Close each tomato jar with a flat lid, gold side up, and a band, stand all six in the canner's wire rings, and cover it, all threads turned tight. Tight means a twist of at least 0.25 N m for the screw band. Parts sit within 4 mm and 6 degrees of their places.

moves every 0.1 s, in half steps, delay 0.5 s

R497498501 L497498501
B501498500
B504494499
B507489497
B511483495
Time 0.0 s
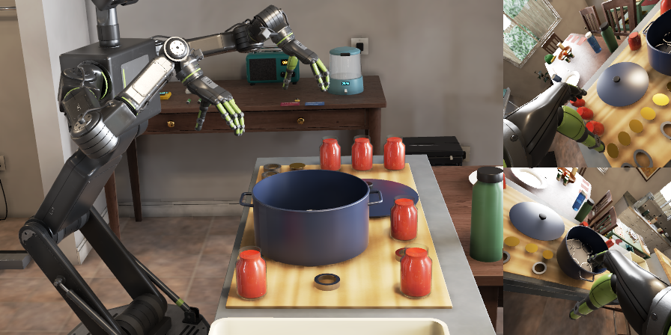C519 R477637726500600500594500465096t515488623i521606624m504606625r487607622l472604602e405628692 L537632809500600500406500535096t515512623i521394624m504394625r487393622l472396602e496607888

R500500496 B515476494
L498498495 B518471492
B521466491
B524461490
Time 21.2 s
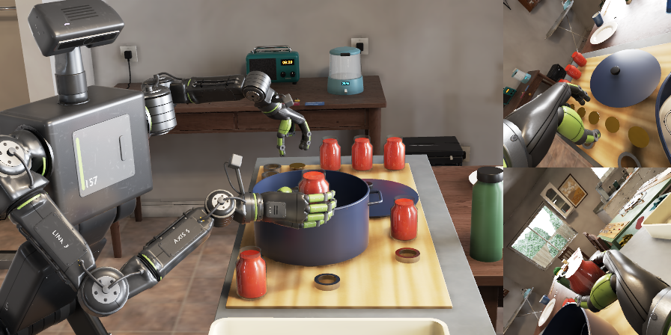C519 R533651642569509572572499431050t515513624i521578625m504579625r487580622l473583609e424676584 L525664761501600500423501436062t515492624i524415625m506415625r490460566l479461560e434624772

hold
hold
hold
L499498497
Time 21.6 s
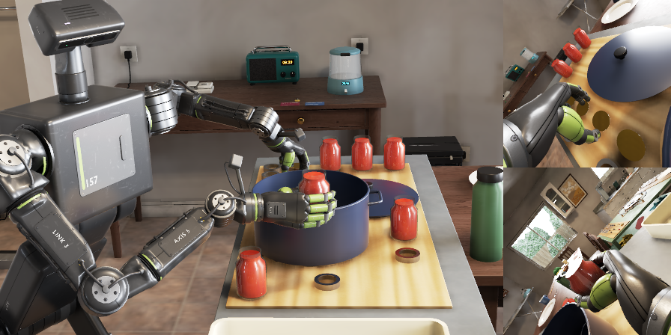C519 R534652642569509572572499431050t515513624i521578625m504579625r487580622l473583609e424676584 L525689761501600501440502420062t515492624i524415625m506415625r490460566l479461560e440628772

hold
hold
hold
hold
hold
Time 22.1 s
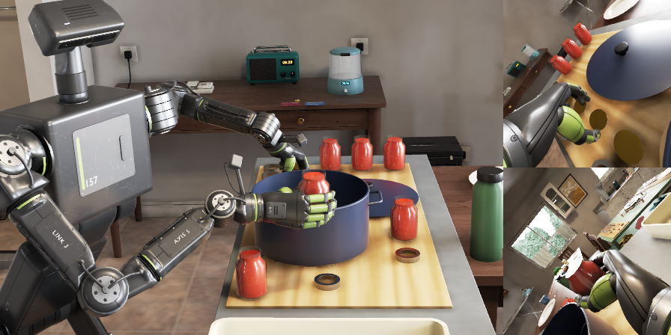C519 R534652642569509572572499431050t515513624i521578625m504579625r487580622l473583609e424676584 L525691761501600501442502419062t515492624i524415625m506415625r490460566l479461560e441628772

L498498499
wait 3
L496514500
L493530501
Rt499533493i500482497l501496501 L493536501499502497500
L494534499
L496526500
Rl501498500 L498516499
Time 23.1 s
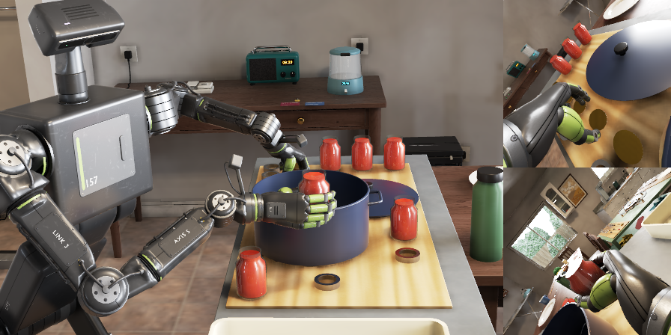C519 R534652642569509572572499431050t515513624i521578625m504579625r487580622l473583609e424676584 L525692761501600501442502419062t515492624i524415625m506415625r490460566l479461560e442628772

L499508497
Rt500534492
hold
Rt501534492l501496501 L498496499t500495500i500505500m500505500
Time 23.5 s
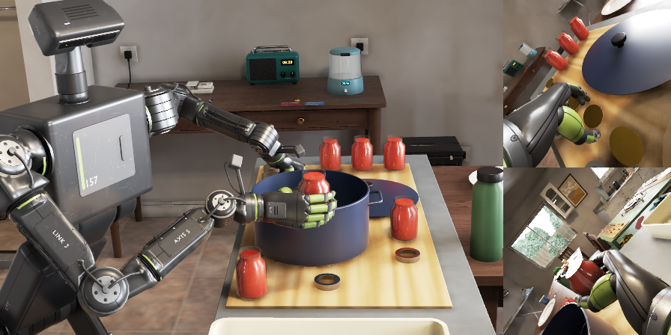C519 R534652642569509572572499431050t515513624i521578625m504579625r487581622l472583609e424676584 L524700762502600501441502419062t515492624i524415625m506415625r490460566l479461560e441629772

hold
Lt500495500i500505500m500505500
Ri500481497l502498500 Lt500496500i500505500m500505500
Lt500500501i500501500m500501500
Lt500499500i500501500m500501500l500500499
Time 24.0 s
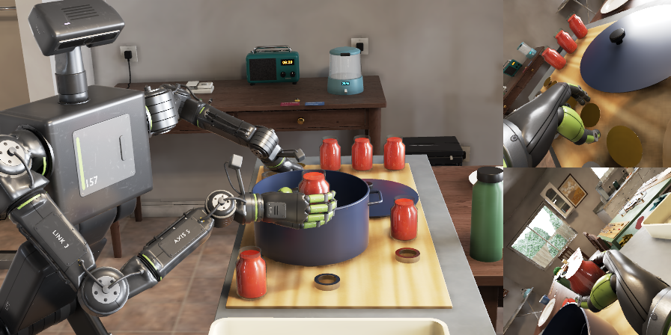C519 R534652642569509572572499431050t514513624i521578625m504579625r487581622l472583609e424676584 L524702762502600501441502419062t515492624i524415625m506415625r490460566l479461560e442630772

Lt500499500r500500499
hold
Lr500500501l501500501
Lt500499500i500501500m500501500r500500501l501500500
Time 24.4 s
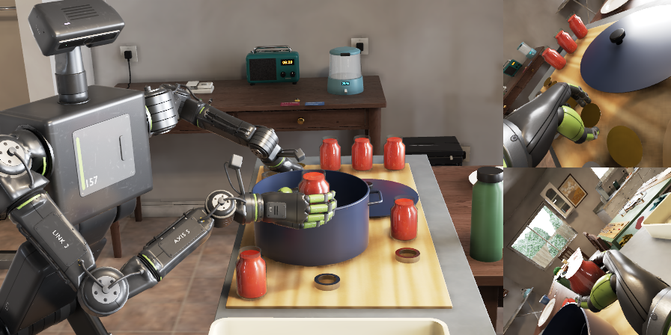C519 R534652642569509572572499431050t514513624i521578625m504579625r487581622l472583609e424676584 L524701762502600501441502419050t515486624i523421625m506421625r490460566l479461560e442630772

Lr500500499
hold
Rt502534493i500482497r501493498l500497501 Lt500498500l500499499
hold
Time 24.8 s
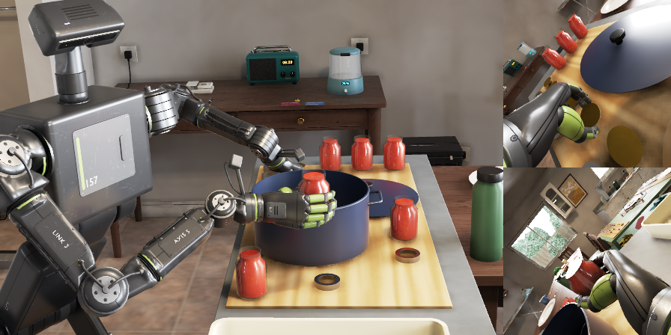C519 R534652642569509572572499431050t514513624i521578625m504579625r487581622l473584609e424676584 L524702762502600501441502419049t515485625i524422625m506422625r490460566l479461560e442630772

hold
Rl501499500 L498480499i500501500m500501500
L498460499500502500500e491494501
L497436497502508501500e480490502
L500416496502516501500e477480503
L503398488500522500500e480478502
L509390478500528500500
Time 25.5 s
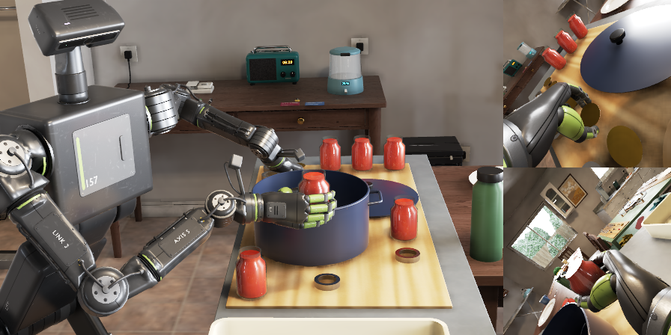C519 R534652642569509572572499431050t515513624i521578625m504579625r487581621l472583610e424676584 L524701762502600501441502419048t515485625i524422625m506423625r490460564l479460558e442630772

L519390465500530500500
L527398451499530502500
L538410436499532502500e552492500
L545424426500534500500
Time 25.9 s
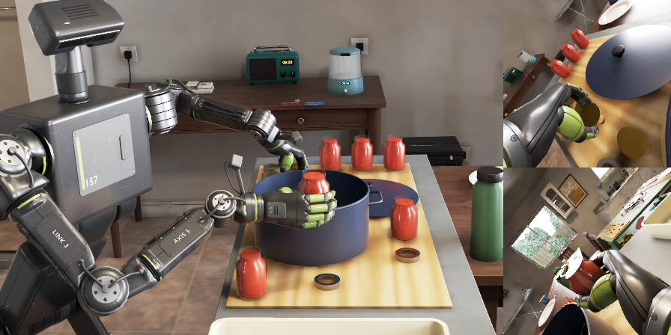C519 R534652642569509572572499431050t515513624i521578625m504579625r487581621l473584609e424676584 L525686761502600501435502424047t515485625i524422625m506423626r490460564l479460558e438627772

Rt503534492l500498500 L549438415500536500500
L553452407500536500500
L552462403500536500500
L551468400500536500500e588494477
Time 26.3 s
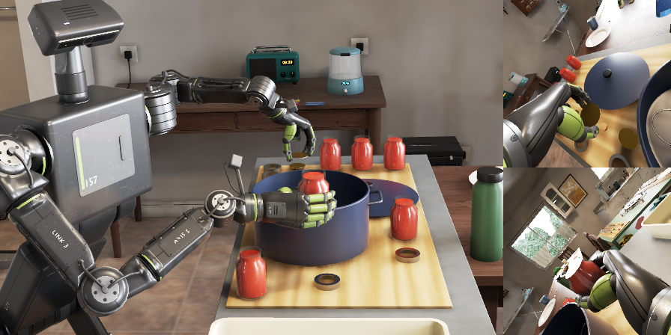C519 R533652642569509572572499431050t515513624i521578625m504579625r487581621l473584609e424676584 L530664753501600501420501441047t515485625i524422625m506423626r490460564l479460558e439622773

Rt502535492l500497500 L544470397500536500500
L536470394498538499500
L525470391498538499500
L513470388498536499500
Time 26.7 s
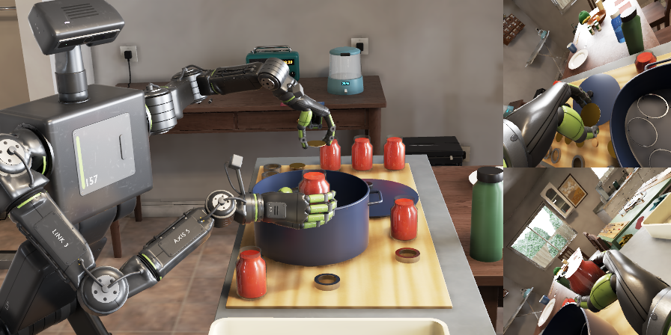C519 R534652642569509572572499431050t516513624i521578625m504579625r487581621l473583609e424676585 L541652734501600500407501464047t515485625i524422625m506423626r490460564l479460558e455619771

Rt501534493l501496501 L500470387499536497500
L489470389501536498500
L477470390500536500500
Rr501494499l500498500 L468470391498536499500
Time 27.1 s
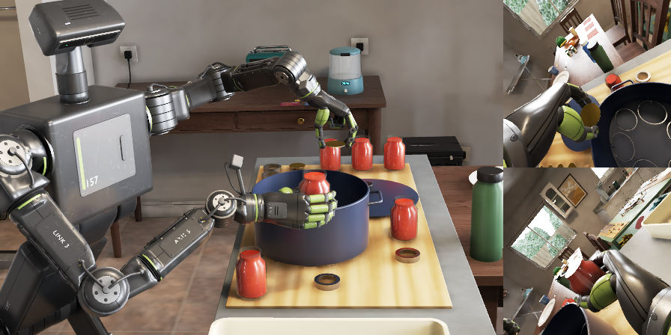C519 R534652642569509572572500431050t516513624i521578625m504579625r487580621l473583609e424676584 L551646712501600500400500491047t515485625i524422625m506423626r490460564l479460558e474617766

L460470394498534499500
L453470395500532500500
L449472396500532500500e545478445
L448472397498530499500
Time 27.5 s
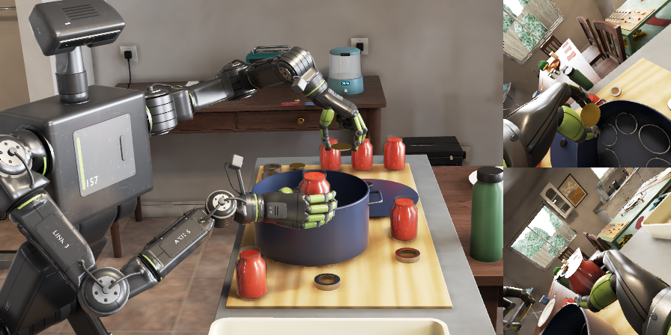C519 R534652642569509572572500431050t516513624i521578625m504579625r487580621l473583609e424676584 L552640688501600500402501518047t515485625i524422625m506423626r490460564l479460558e489614757

L450474403498526499500
L452478408499524502500
L463492428499518502500
L475506452500510500500
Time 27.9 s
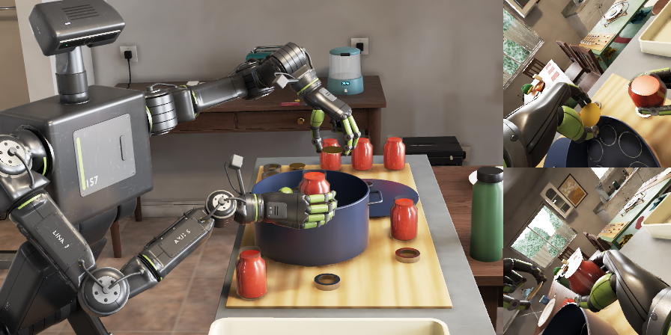C519 R534652642569509572572499431050t516513624i521578625m504579625r488580621l473583609e424676584 L544634664501600499409501543047t515485625i524422625m506423626r490460564l479460558e500612746

L487508479
L493502495
L496498500498500499500
hold
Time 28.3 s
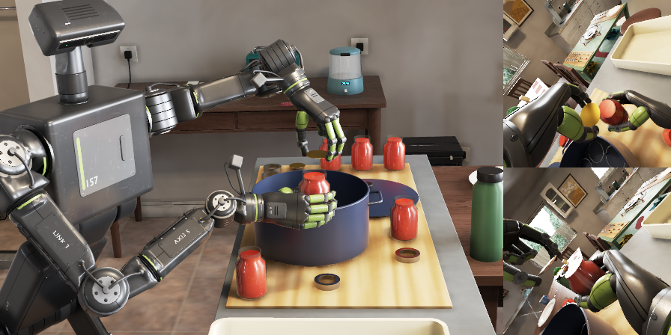C519 R534652642569509572572500431050t516513624i521578625m504579625r488580621l473583609e424676585 L534630644500600499419501559047t515485625i524422625m506423626r490460564l479460558e510607732

hold
L498496499
hold
hold
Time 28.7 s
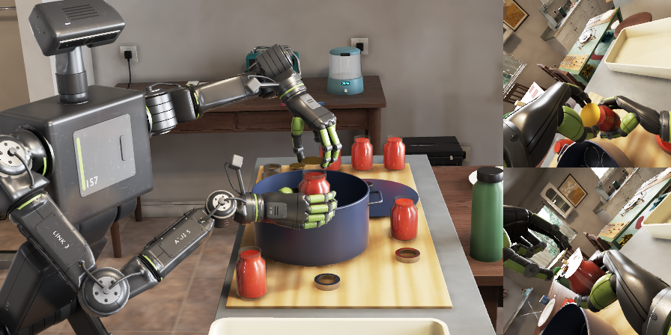C519 R534652642569509572572499431050t516513624i521578625m504579625r488580621l473583609e424676585 L532631639500600499421501561047t515485625i524422625m506423626r490460564l479460558e512607728

hold
Rt501535492r500494499l501497500
hold
L496498500
hold
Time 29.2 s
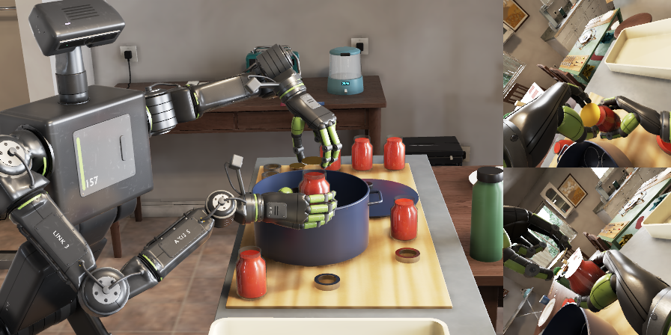C519 R534652642569509572572499431050t516513624i521578625m504579625r488580621l473583609e424676585 L532631639500600499421501561047t515485625i524422625m506423626r490460564l479460558e512607728

hold
L496496500
hold
L496498498
L498510495502500501500
L499520491501500503500
L499520493
L497516497
L496510500e497498507
L496508500
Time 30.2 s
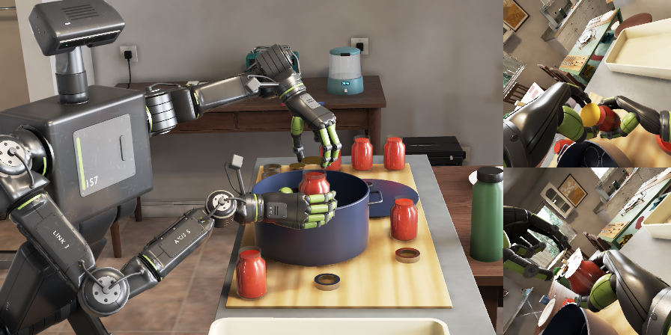C519 R534652642569509572572499431050t516513624i521578625m504579625r487580621l473583609e424676585 L532631639500600499421501561047t515485625i524422625m506423626r490460564l479460558e512607728

hold
hold
Lt500499500
Lt500501500i500499500m500499500
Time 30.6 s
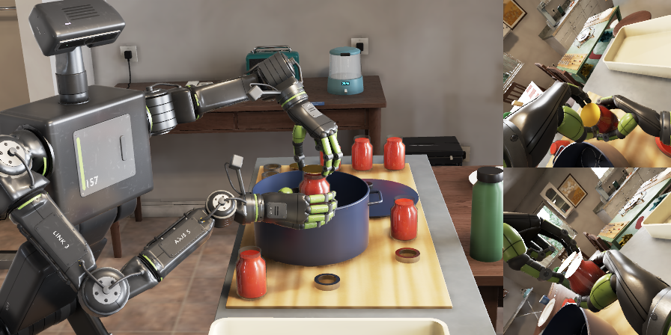C519 R534652642569509572572500431050t516513624i521578625m504579625r487580621l473583609e424676585 L533636638499600499421500561047t515485625i524422625m506423626r490460564l479460558e512608727

Lt500504500i500496500m500496500
Lt500506500i500494500m500494500
Lt500506500i500494500m500493500r500500501l500500501
hold
Lr500500501
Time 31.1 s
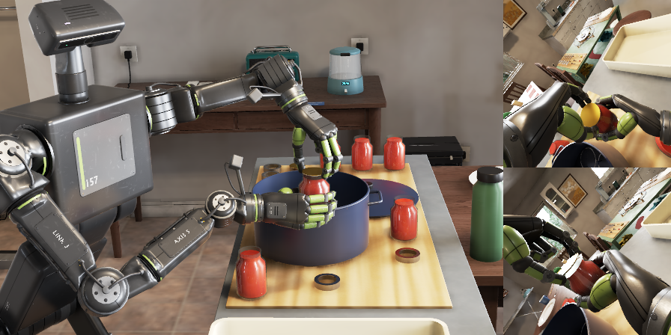C519 R534652642569509572572500431050t515513624i521578625m504579625r487580621l473583609e424676585 L532637638499600499421500561047t515485625i524422625m506423626r490460564l479460558e512608728

Lr500500501
hold
hold
L507490514500498500500t500502500i500498500m500498500
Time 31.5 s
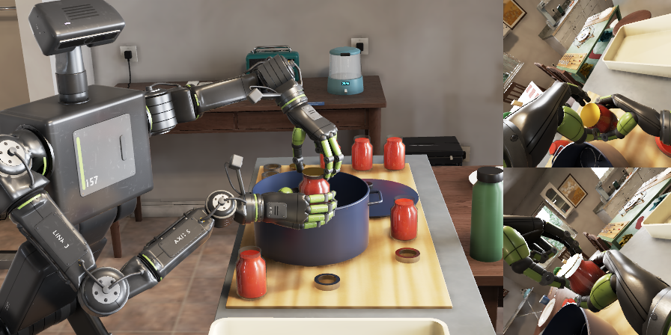C519 R534652642569509572572499431050t515513624i521578625m504579625r487580621l473583609e424676585 L532637638499600499421500561057t515489625i524417625m506418626r490460564l479460558e512608728

L520488530500494500500
L533512551500484500500
L544542564500474500500
L557560565500466500500
L567562557501462498500
L577558548501460498500
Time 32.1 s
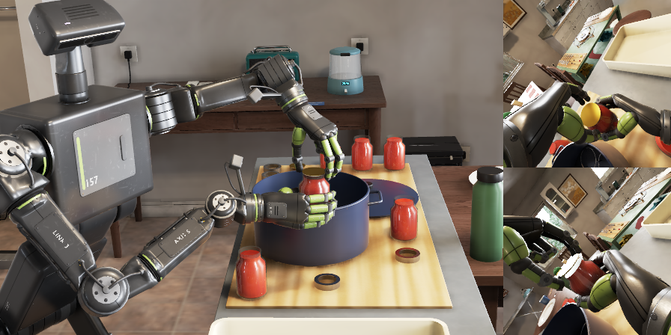C519 R534652642569509572572500431050t515513624i521578625m504579625r487580621l473583609e424676585 L533636639499600499421500561063t515492625i524414625m506414626r490460566l479460559e512608729

L583554540501458498500
L591548532501456498500
L593546527501456498500l500501500e523508466
L593552522501456498500e524510460
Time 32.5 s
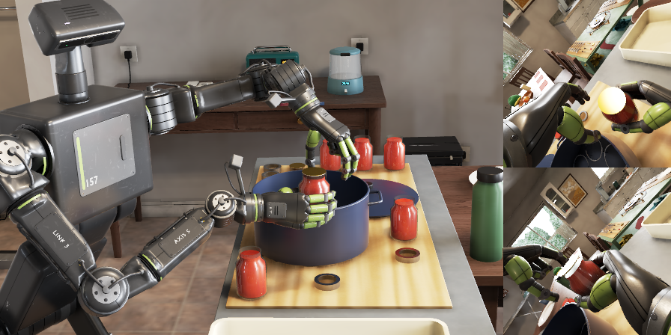C519 R534652642569509572572499431050t515513624i521578625m504579625r487580621l473583609e424676585 L543644652499600499411500546066t515493625i524413625m506413625r490460566l479460559e507612737

L587560520501456498500e527510451
L576574515501458498500e525520447
L563582511501460498500
Rt500535493i500481497r501494499l500496501 L543590507501464498500
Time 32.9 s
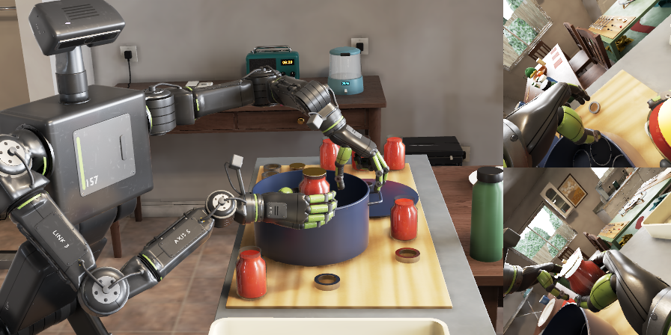C519 R534652642569509572572500431050t515513624i521578625m504579625r487580621l473583609e424676585 L562656662500600499401500517066t515493625i524413625m506413625r490460566l479460559e507615737

L526588505499468497500
L511574500499476497500
Rl501498500 L503550499500486500500
L498524499500494500500
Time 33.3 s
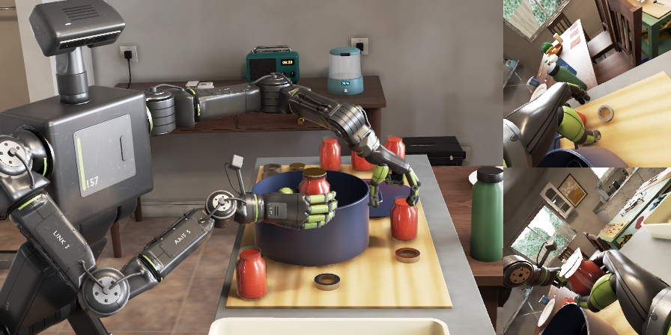C519 R534652642569509572572500431050t515513624i521578625m504579625r487580621l473583609e424676584 L581670667500600500401500484066t515494625i524413625m506413625r490460566l478461559e513618727

Rt501536492
hold
hold
Rt502537491l500497501
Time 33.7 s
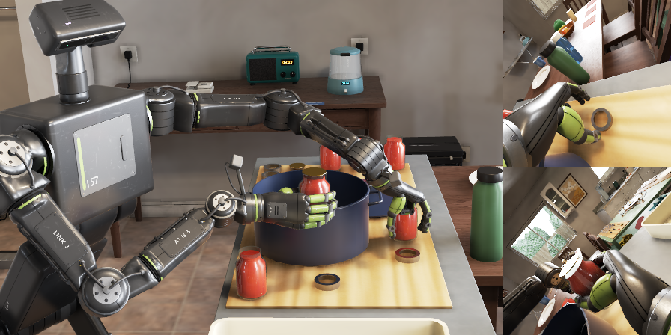C519 R534652642569509572572500431050t515513624i521578625m504579625r487580621l473583609e424676585 L588689668500600500408500462066t515494625i524413625m506413625r490460566l478461559e516625717

hold
hold
L496512500
Rt502536492i499481496l500498500 L495528502
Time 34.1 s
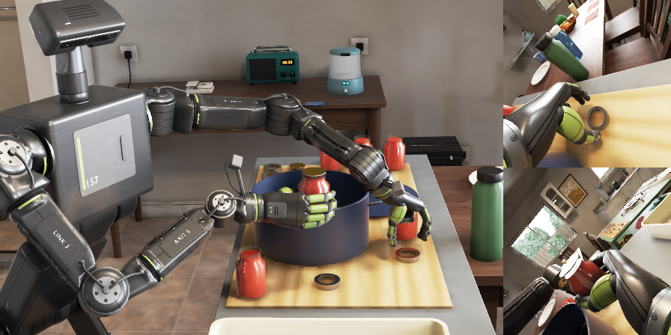C519 R534652642569509572572499431050t514513624i521578625m504579625r487581621l473583609e424676585 L588693668500600500409500459066t515494625i524413625m506413625r490460566l478461559e516627716

L495534502502498501500
L496532500e501508487
L496524498
L496514500
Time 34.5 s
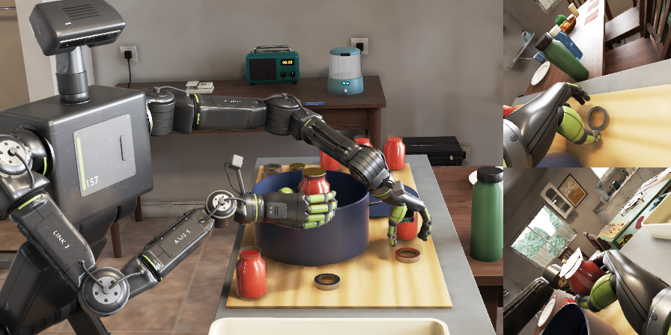C519 R534652642569509572572500431050t515513624i521578625m504579625r487581621l473583609e424676585 L588693668500600499409500459066t515494625i524413625m506413625r490460566l478461559e516627716

hold
hold
Rt503535492l500497500
Lt500489500i500511500m500511500
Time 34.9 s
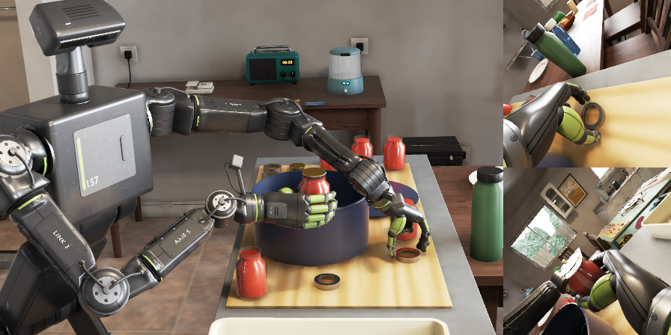C519 R534652642569509572572500431050t515513624i520578625m504579625r487581621l473583609e424676585 L588701669500600500409500459066t515494625i524413625m506413625r490460566l478461559e516629714

hold
Lt500501500i500501500m500500499
Rl501496501 Lt501493499i499502500m500501499r500500499
Lt502481497i499507499m500507498r500500497l501499498
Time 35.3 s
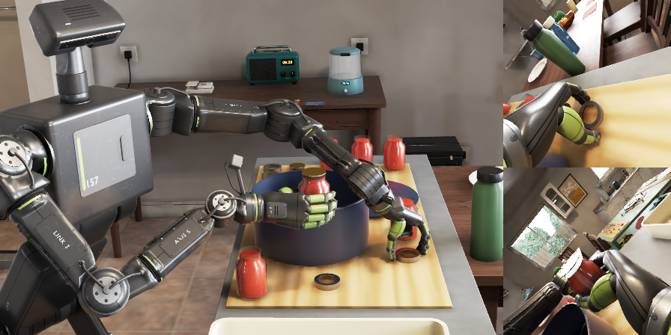C519 R534652642569509572572499431050t515513624i520578625m504579625r487581621l473583609e424676585 L588702669500600500409500459066t515494625i524413625m506413625r490460566l478461559e516630713

Lt502471494i499514498m500514497
Rl501499500 Li499515498r500500497l501499497
Lt501472494i499518497m500516496r500500497
Lr500500497l500500498
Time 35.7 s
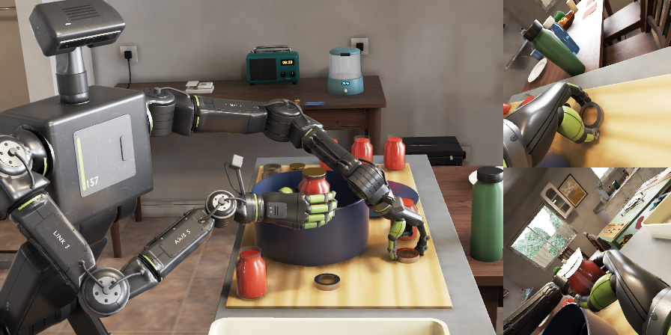C519 R534652642569509572572500431050t515513624i520578625m504579625r487580621l472583609e424676585 L588702669500600500409500459056t515490625i524419626m506419625r490460566l478461559e516630713

Lr500500497l500500498
hold
L498488499t502474495i498514498m500514497r500499497l500499498
L498472499t502475495m500513497l500499498
L498448499500496500500t502476495l500499498
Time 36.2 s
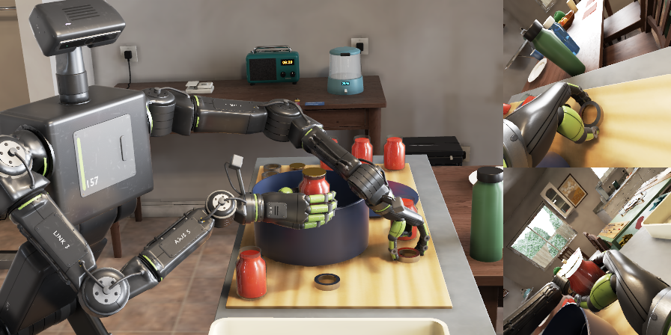C519 R534652642569509572572500431050t516513624i520578625m504579625r487580621l473583609e424676585 L588702669500600500409500459051t515485624i524420625m506420625r490460562l479460556e516630713

L497424501501488498500t502477496i498513499m500512498r499499498l500499498
L497404501501482498500
L496388498502476501500r500499499
Rt501535492i501481497l500498500 L496380498502472501500t502477496i498513498r500498499e509454478
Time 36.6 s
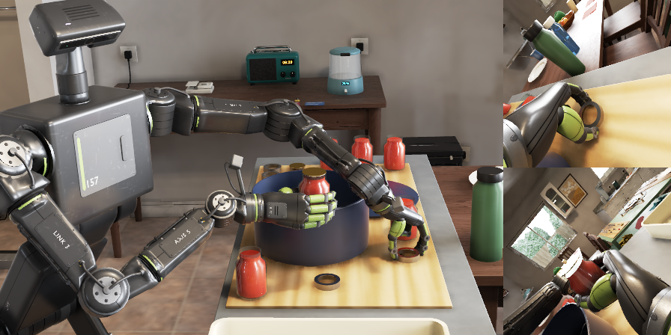C519 R534652642569509572572500431050t516513624i520578625m504579625r487580621l473583609e424676585 L588702669500600500409500459051t515486624i525420625m506421625r490460559l479460554e516630714

L493378495502470501500e511448470
L487380495502468501500
L476384490502468501500
L462388482502468501500
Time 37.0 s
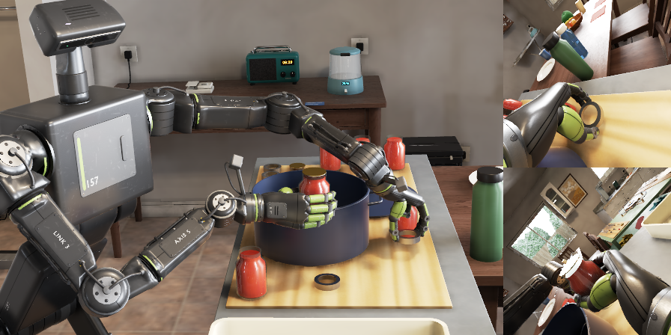C519 R534652642569509572572499431050t516513624i520578625m504579625r487580621l473583609e424676585 L588687669500600500412501452051t515486624i524420626m506421625r490459556l478458551e517625715

L446396473504466502500
L436414466504468502500e498442458
L432438465502472501500e490416467
L432452467502474501500e480402470
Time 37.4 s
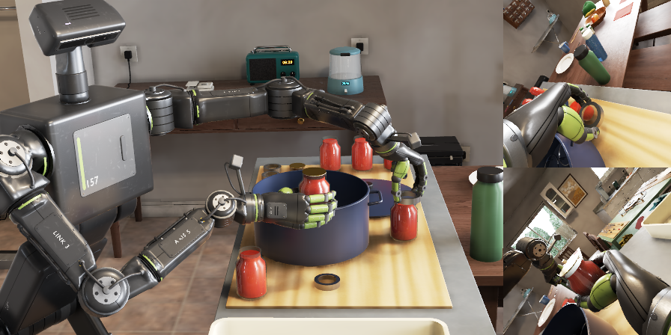C519 R534652642569509572572500431050t515513624i521578625m504579625r488581621l473583609e424676585 L587662668500600501425500434051t515487624i524421626m506421625r490457556l478458551e518615710

L421462462502474501500e474404463
L407466454502470501500e469410456
L397472450502468501500e465420448
L394478448502468501500e461428444
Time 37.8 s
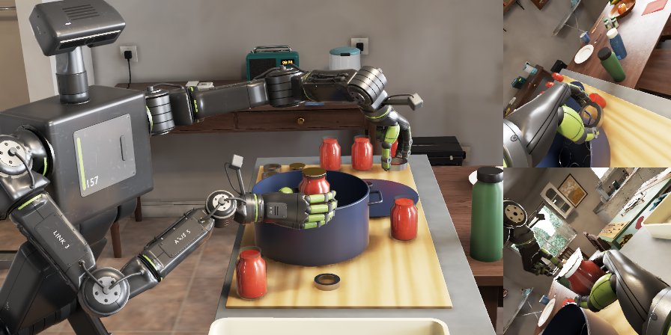C519 R534652642569509572572499431050t515513624i521578625m504579625r488581621l473583609e424676585 L577641663498600502443501418051t515487624i524421626m506421625r490457556l478458551e519605702

L396482449501472503500e462440447
L400482449499476502500e463452449
L420492459499482502500e473472460
L443508471499488502500e488492471
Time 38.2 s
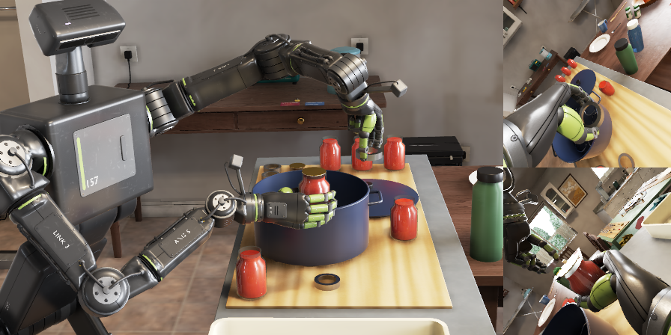C519 R534652642569509572572499431050t515513624i521578625m504579625r488581621l473583609e424676585 L561632654498600503461502408051t515487624i524421626m506421625r490457556l478458551e514584695

L468514484499494502500
L485508494
hold
hold
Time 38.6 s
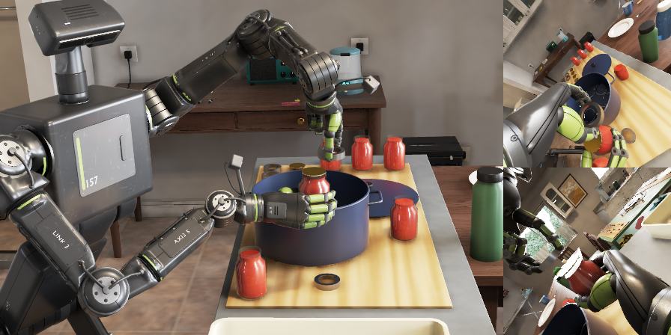C519 R534652642569509572572499431050t515513624i521578625m504579625r488581621l473583609e424676585 L539628643497600503481502402051t515487624i524421626m506421625r490457556l478458551e505570684

hold
hold
hold
L506506496503500514500e502508479
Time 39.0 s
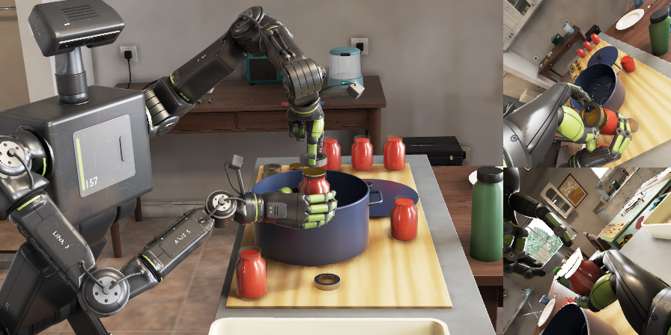C519 R534652642569509572572500431050t515513624i521578625m504579625r488581621l473583609e424676585 L532629639496600503487502401051t515487624i524421626m506421625r490457556l478458551e504569681

L512514492505498528500e498512458
L509518493505498528500e497512455
L504518495503500519500e500512470
L496510500501500509500e501506487
L488502503500500500500t501477496i499512498m500511497
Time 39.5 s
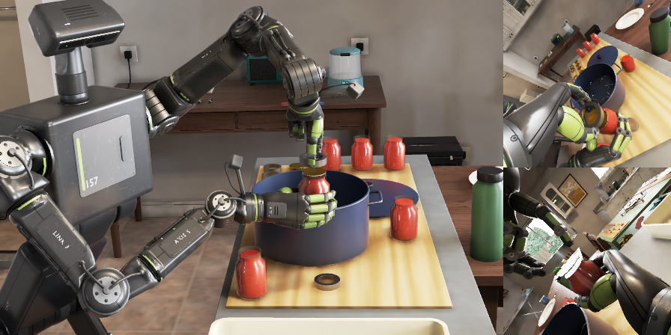C519 R534652642569509572572499431050t515513624i521578625m504579625r488581621l473583609e424676585 L532629638495600503486502401051t515487624i524421626m506421625r490457556l478458551e504569681

L486500503499500487500
L487502501498502475500
L491506501497502472500
Rl501497500 L493508501495500476500
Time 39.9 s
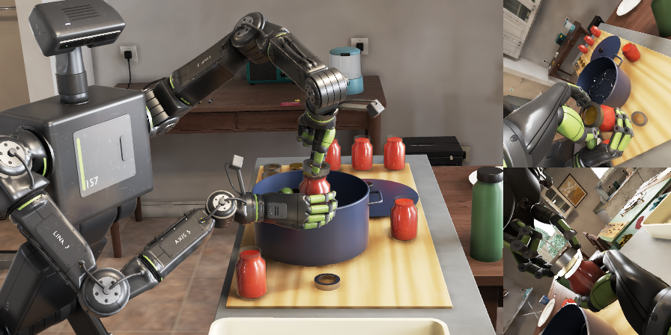C519 R534652642569509572572500431050t515513624i521578625m504579625r488581621l473583609e424676585 L533634637477597506487503401051t515487624i524421626m506421625r490457556l478458551e503571674

L496506500
L497500501500508496500
L498500499500542500500
L496498498497580503500e493480543
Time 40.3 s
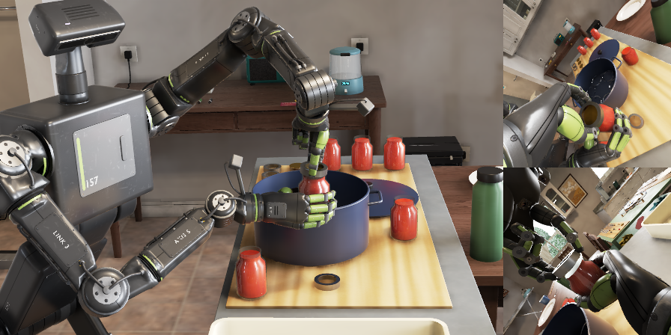C519 R534652642569509572572499431050t515513624i521578625m504579625r488581621l473583609e424676585 L532635638489599505486503401051t515487624i524421625m506421625r490457556l478458551e502569675

L496498500498600504500e504490567
L493498501498604504500e521512583
L496500500497604503500t501476496m500512497e531534596
L497502497497602503500e530548602
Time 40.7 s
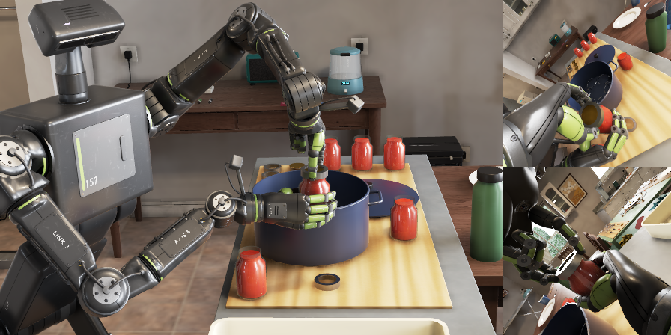C519 R534652642569509572572500431050t515513624i521578625m504579625r488581621l473583609e424676585 L532636638497600503481502402051t515487624i524421625m506421625r490457556l478458551e501566677

L497502497497602503500
L496500498498602506500
L494498499498604506500
L494500499497604503500
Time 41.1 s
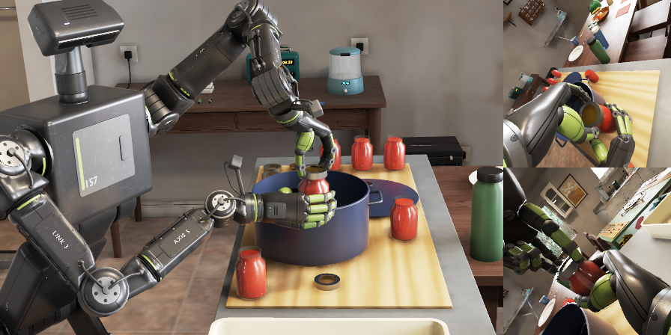C519 R533652642569509572572499431050t515513624i521578625m504579625r488581621l473583609e424676585 L532636638497600503420500440051t515487624i524421625m506421625r490457556l478458551e502565691

L494500499497602503500
L496500500498598506500t501475495i498513498
L496500498498596506500e499544539
L494500498498592504500
